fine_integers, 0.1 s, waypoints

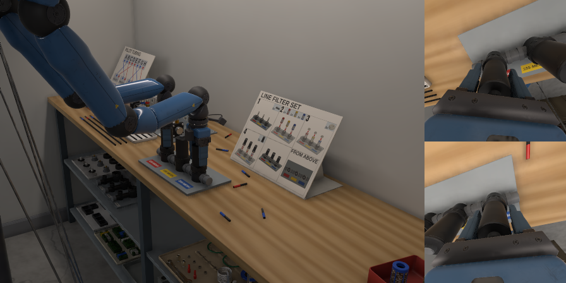R 580 -111 94, 0 0 -100, -12 -99 0, 60. L 581 110 95, 0 0 -100, -50 -86 0, 60. Base. Camera -237 -1327 711, 55 76 -35, 81 -58 0
57991,-11055,9390,31359,-1850,3,6013,58074,10955,9487,-30323,8192,0,5992,0,0,0

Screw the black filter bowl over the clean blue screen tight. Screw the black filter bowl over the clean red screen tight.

57963,-11000,9322,31410,-330,24,3714,58142,10973,9407,-30683,6761,23,3692,2,-57,5
